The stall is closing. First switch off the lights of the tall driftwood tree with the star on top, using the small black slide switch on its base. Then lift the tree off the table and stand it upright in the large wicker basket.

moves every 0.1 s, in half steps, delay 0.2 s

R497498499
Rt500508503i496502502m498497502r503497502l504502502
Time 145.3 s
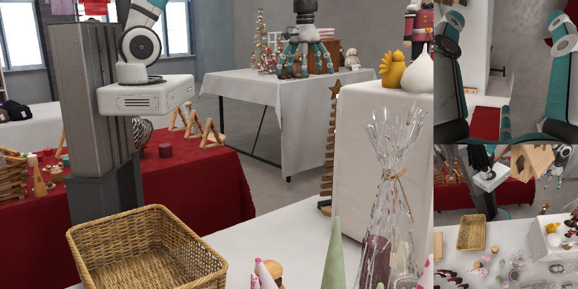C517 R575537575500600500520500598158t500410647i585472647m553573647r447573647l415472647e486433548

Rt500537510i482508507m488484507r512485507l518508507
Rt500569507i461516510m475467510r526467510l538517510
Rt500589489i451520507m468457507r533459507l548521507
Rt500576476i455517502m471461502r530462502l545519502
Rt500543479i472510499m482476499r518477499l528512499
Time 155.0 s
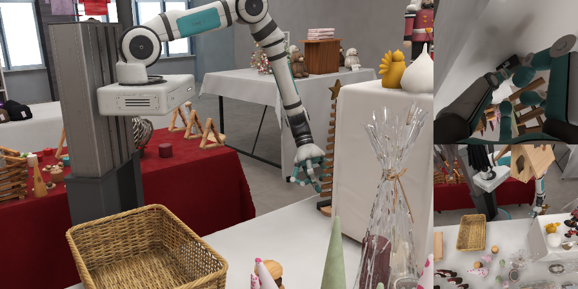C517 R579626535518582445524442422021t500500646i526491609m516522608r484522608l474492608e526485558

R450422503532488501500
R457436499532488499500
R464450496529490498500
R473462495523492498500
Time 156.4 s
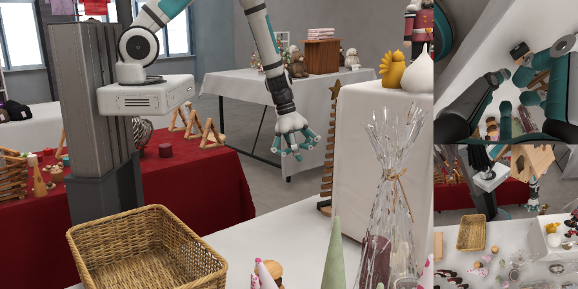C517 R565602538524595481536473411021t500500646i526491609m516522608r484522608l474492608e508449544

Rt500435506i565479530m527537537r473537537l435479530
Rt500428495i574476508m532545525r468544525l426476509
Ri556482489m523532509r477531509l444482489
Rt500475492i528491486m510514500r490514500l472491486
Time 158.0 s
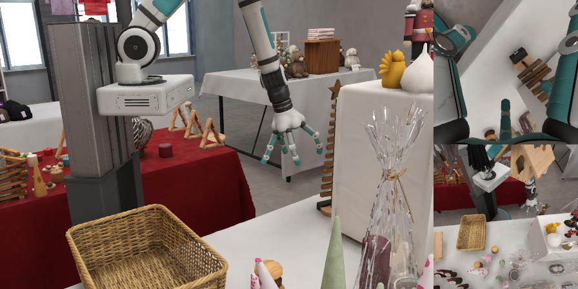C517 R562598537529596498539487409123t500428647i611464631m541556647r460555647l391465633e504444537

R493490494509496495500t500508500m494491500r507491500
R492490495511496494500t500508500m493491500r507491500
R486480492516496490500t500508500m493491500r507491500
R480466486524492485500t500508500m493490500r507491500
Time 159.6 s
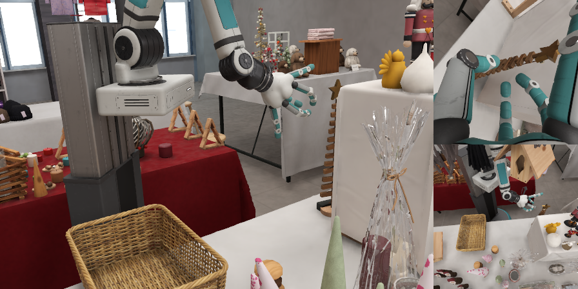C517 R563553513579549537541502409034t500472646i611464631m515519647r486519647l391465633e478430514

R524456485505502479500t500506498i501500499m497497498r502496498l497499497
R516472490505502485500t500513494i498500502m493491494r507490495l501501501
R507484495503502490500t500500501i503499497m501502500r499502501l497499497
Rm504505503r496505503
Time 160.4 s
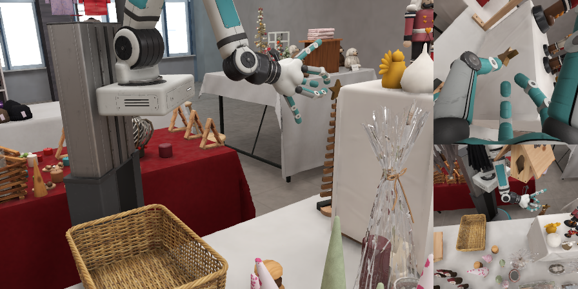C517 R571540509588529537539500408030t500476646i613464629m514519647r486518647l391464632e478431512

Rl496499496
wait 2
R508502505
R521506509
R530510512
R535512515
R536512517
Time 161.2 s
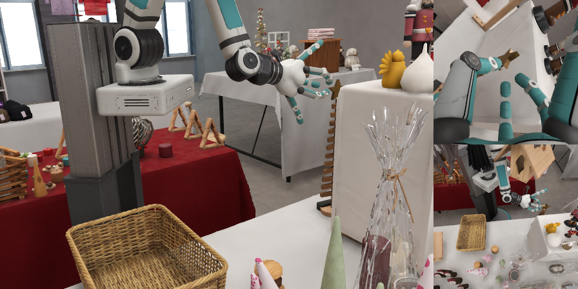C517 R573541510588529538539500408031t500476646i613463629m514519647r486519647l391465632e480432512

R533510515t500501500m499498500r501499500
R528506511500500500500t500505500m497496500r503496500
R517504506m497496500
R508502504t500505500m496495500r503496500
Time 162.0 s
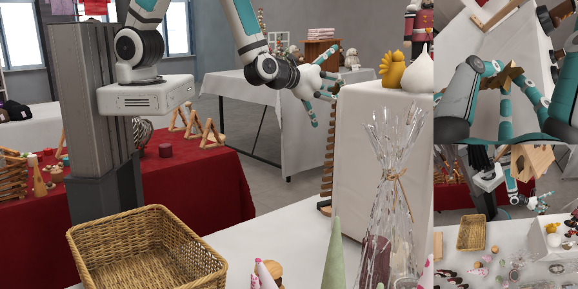C517 R584545515588530538539500408018t500483647i613463629m510513647r490514647l391465632e488436512

Rt500505500m500499500
Rt500504498m497496498r502497498l497499497
Rt500514490i496501504m492488491r508490491l499499499
Rt500522483i494502505m487481484r512483485l502500502
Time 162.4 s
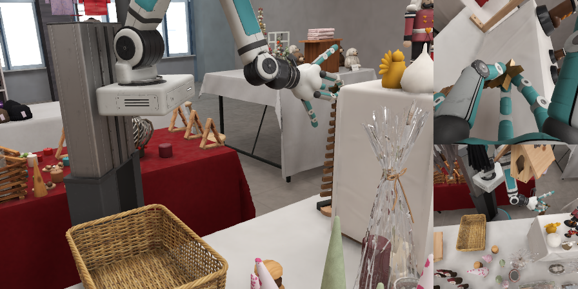C517 R584545515588530538539500408010t500487648i613463629m507511648r493510648l391465632e488436512

R497496499t500524482i494502505m486480483r513481484l505501504
R495484498i494502505m487481484r512482485l506502505
R494470496i494502505m487481485l506502505
R488452491500502500500i494502505
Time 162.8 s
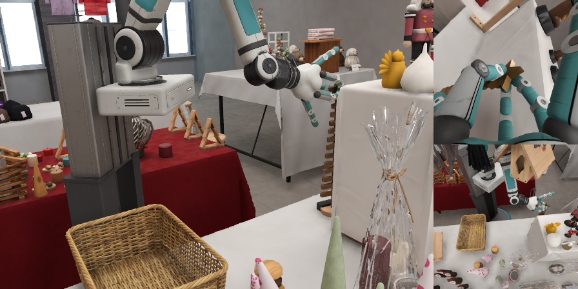C517 R584545515588530538539500408006t500489646i607465634m506509646r494509646l393465634e488436512

R480440486500504500500i494502504l503501502
R473438480500504500500i495502503m488481485l502501502
R469444475500506500500
R472456476i495502503
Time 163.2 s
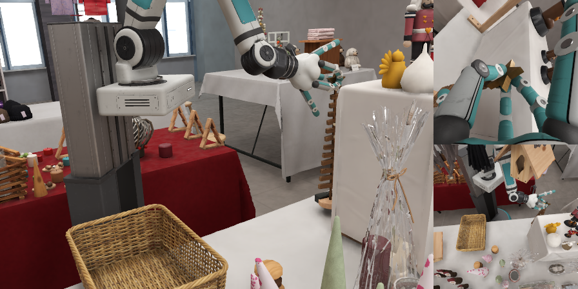C517 R582536513588530536538500408006t500489646i601467639m505509646r493509646l399467639e479431516

R479470482500504500500i494502503
R488484490
Ri496501502
Ri496501502
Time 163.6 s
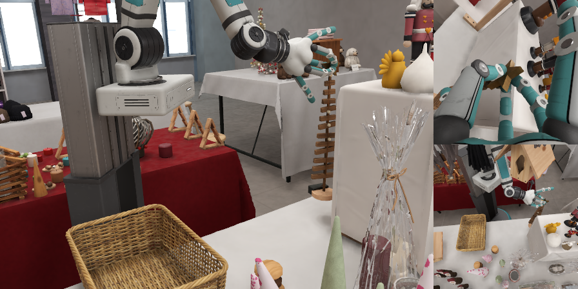C517 R577527508589530533535500406006t500489646i595469642m506509646r494509646l402468641e469426519

hold
R497496497
R491492493
R485486488501502497500
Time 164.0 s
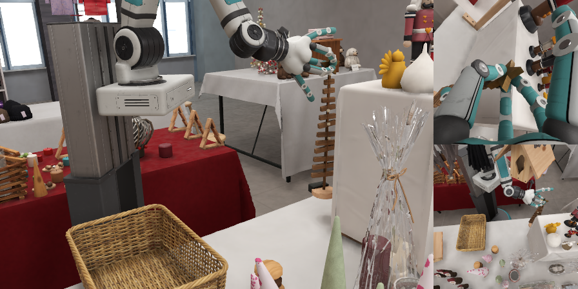C517 R577527508589530533534500406006t500489646i590471645m506509646r494509646l402468641e469426520

R477478483
R470474477500504500500
R463472469500506500500
R456470463500506500500
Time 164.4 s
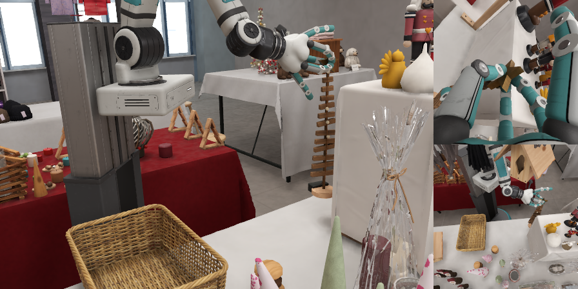C517 R574524505590529532534500406006t500489646i589471645m506509646r494509646l402468641e466425520

R447470454500508500500
R438470446500508500500
R432472442500508500500
R429476441500510500500
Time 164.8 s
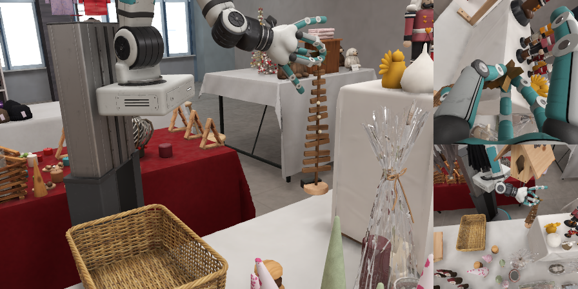C517 R565519497591530528529500404006t500489646i589471645m506509646r494509646l402468641e458423524

R427478441500510500500
R427478441500510500500
R427478441500510500500
R427478441500512500500
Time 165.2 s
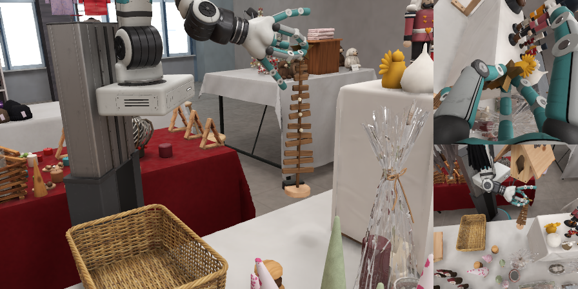C517 R551514484593529521522500403006t500489646i589471645m506509646r494509645l402468641e450422528

R428478443500512500500
R426480444500514500500
R424480445500516500500
R423480447500516500500
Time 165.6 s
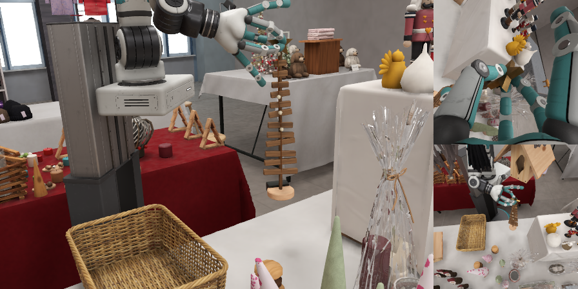C517 R535509472595530514514500401006t500489646i589471645m506509646r494509646l402468641e446421531

R422482450500518500500m489480485r513483486
R421484452500520500500
R420486455500520500500
R418488456500520500500
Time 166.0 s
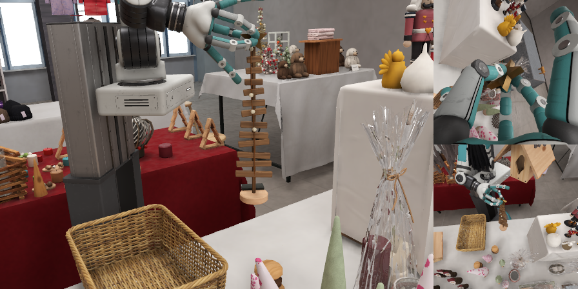C517 R519505460596530502502500400006t500489646i589471645m506509646r494509646l402468641e445421535

R418490456500522500500
R418490458500524500500
R416490458500524500500
R416494456500522500500
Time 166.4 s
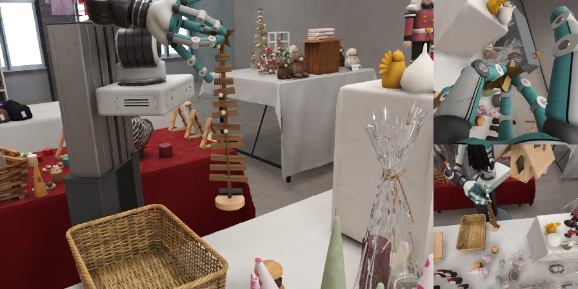C517 R501503450595530488487500401006t500489646i589471645m506509646r494509646l402468641e445421537

R418504456500520500500
R420514457500518500500
R425530459500516500500
R430546462500512500500
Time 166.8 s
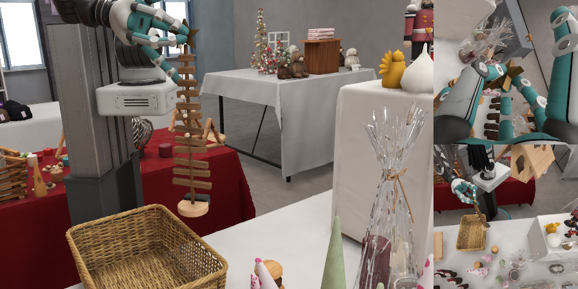C517 R483502440592529473471500404006t500489646i589471645m506509646r494509645l402468641e445421535

R440562465500510500500
R448570468500508500500
R457574475
R463574480501504502500
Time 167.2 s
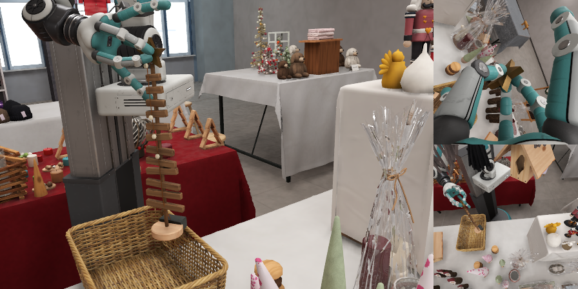C517 R468512432589529464462500407006t500489646i589471645m506509646r494509645l402468641e439423522

R470568483
R479562489
R485552493
R490544495500502500500
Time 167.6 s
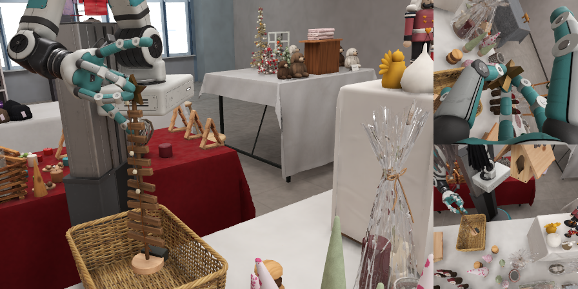C517 R460528427588530462460500408006t500489646i589471645m506509646r494509645l402468641e431428505

R494536496
R497530499
R498522501
R498518501
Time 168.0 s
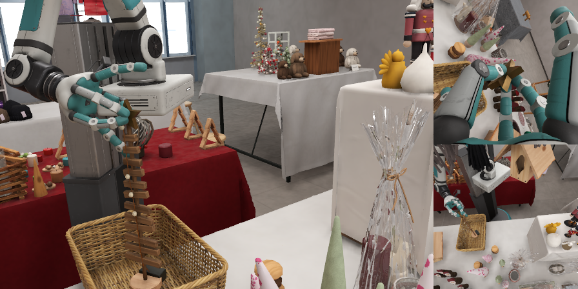C517 R457539425587529461459500409006t500489646i589471645m506509646r494509645l402468641e425433496

R501516502
R501512502
R501510502t500523484m488480484r511482486
hold
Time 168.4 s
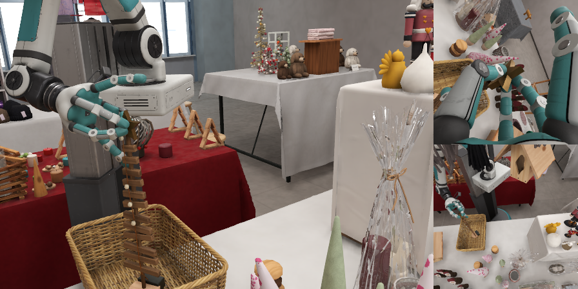C517 R456543425587529461459500409006t500489645i589471645m507509646r495509645l402468641e423435492

hold
R505506502m486480483r509482486
hold
hold
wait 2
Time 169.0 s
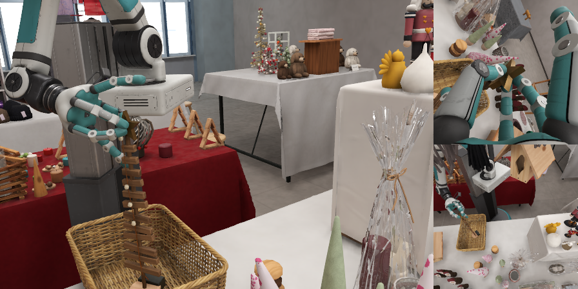C517 R456543425587529461459500409006t500489645i589471645m507509646r495509645l402468641e423436492

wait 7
Rt501522484r508482487
hold
hold
hold
hold
hold
Rt501522484m486480482
Rt501522484
Rt501523484
Rt501517489m489484488r506486491l499500499
Rt500506497m496494497r502495498
R503504501t500499500m500500501r499500500l499500500
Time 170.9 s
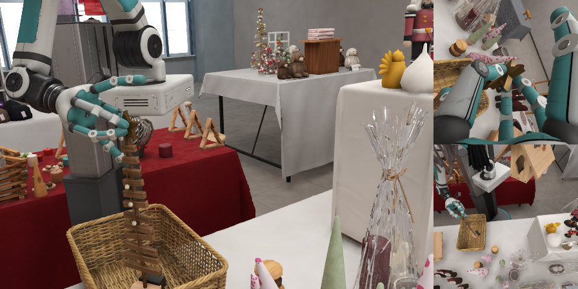C517 R456543425587529461459500409006t500489645i589471645m507509646r495509645l402468641e423436492

Rm500500499
Rt500500499m500500499r499501499
Rt500500499m500501499
Rt500498499m501502499r498502499
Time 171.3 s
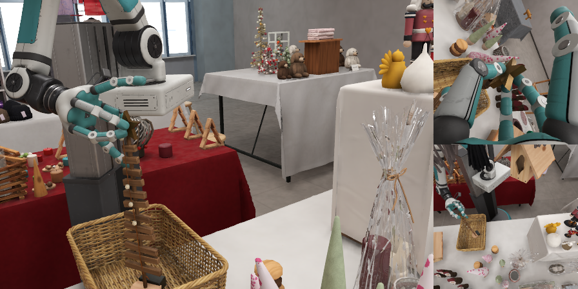C517 R456544425587529461459500409010t500486646i589471645m509510647r494510646l403469642e423436492

Rt500493500i508497496m504507499r495506500l495498497
R501498502t500489501i513496492m507511500r491510501l490497493
R495490504t500488501i516495490m507511501r491510502l489496491
R488480507t500488501i513496491m507510501r492510502
R483472511t500489500i511497492m506509500r493509500l493498494
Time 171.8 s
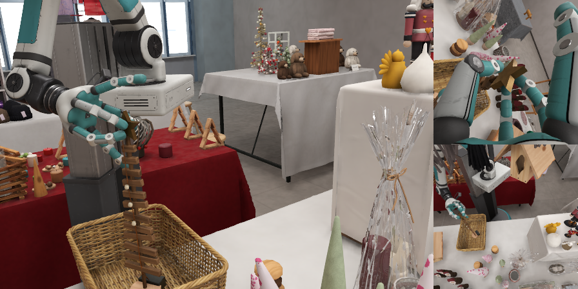C517 R456544425587530461459500409023t500480646i596469642m512516646r490516645l397467638e423436492

R479466512t500489500i507498494m507509500r493509500l496499497
R477462513t500489500m507509500r493510500l496499496
R475462513t500489500m507509500r493510500
R481468511t500493500
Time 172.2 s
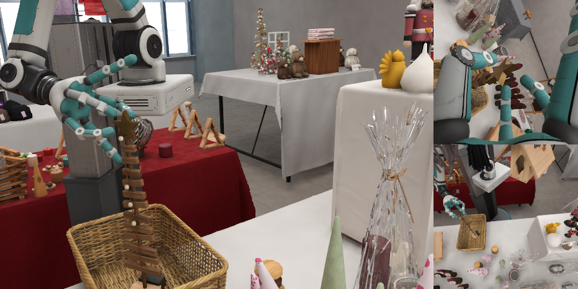C517 R452539426587530461459500409052t500465646i610464632m520528646r480527646l390464632e423433497

R486476507i501499499
R495488504
hold
hold
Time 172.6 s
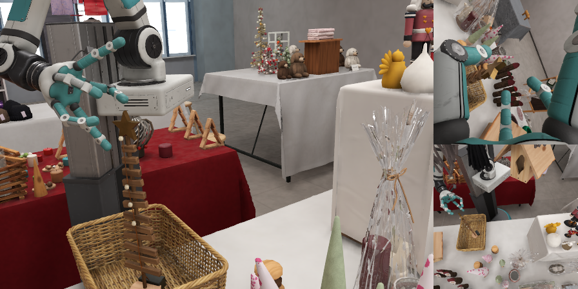C517 R448532429587530461459500409074t500455647i612464630m526536646r474536646l387464629e424430503

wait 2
R504500500
hold
R504500500
hold
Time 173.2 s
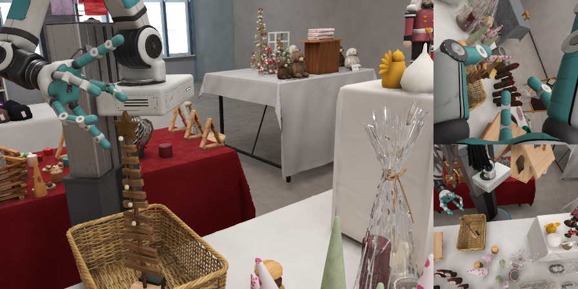C517 R448531429587530461459500409075t500454647i613463629m527537646r473537646l387464629e424430503

hold
R503486503499502503500
R505472507496504506500
R506454511493508509500
R504444511491510512500
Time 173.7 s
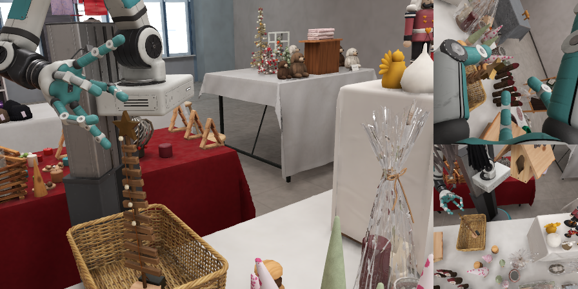C517 R448531428587530461459500409075t500454647i613463629m527537646r473537646l387464629e425429504

R505442513491510512500
R504446511493508511500
R505458507495506508500
R503472503496504506500
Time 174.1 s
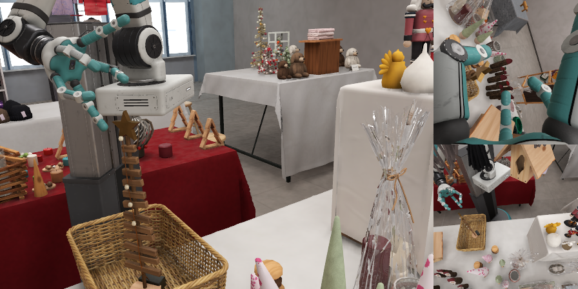C517 R448520431582534453453491412075t500454647i613463629m527537646r473537646l387464629e434424518

R502486499
hold
hold
hold
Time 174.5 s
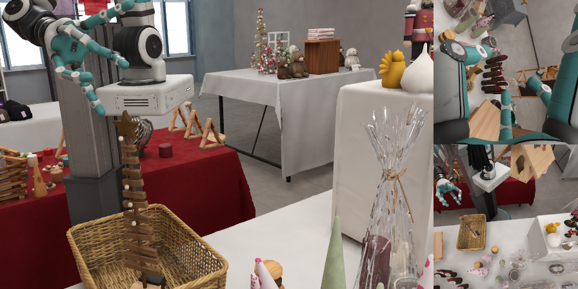C517 R449513432578536449451486414075t500454647i613463629m527537646r473537646l387464629e439422527

hold
hold
hold
hold
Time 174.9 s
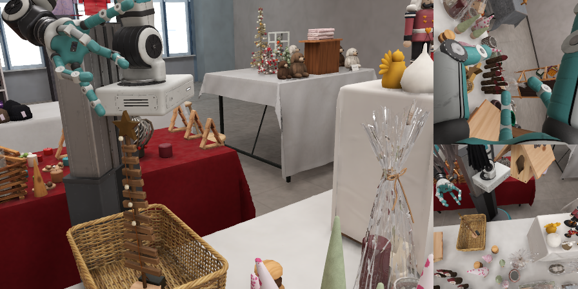C517 R449513431578536450451486414075t500454647i613463629m527537646r473537646l387464629e439422526

hold
hold
hold
hold
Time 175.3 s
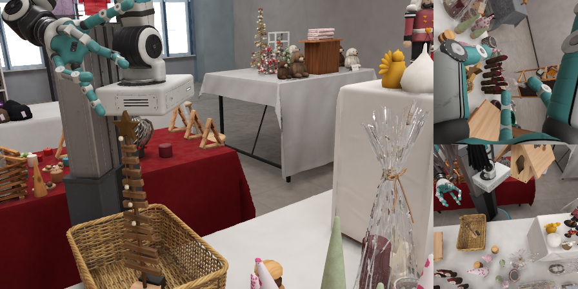C517 R449513431578536450451486414075t500454647i613463629m527537646r473537646l387464629e439422526

hold
hold
hold
hold
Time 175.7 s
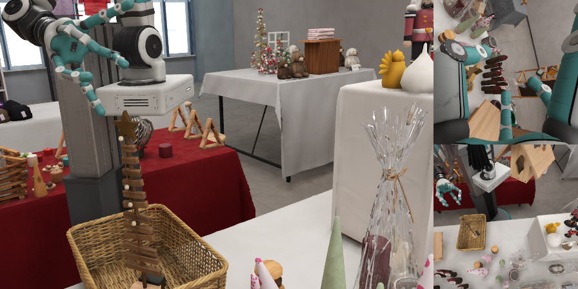C517 R449513431578536450451486414075t500454647i613463629m527537646r473537646l387464629e439422526

done
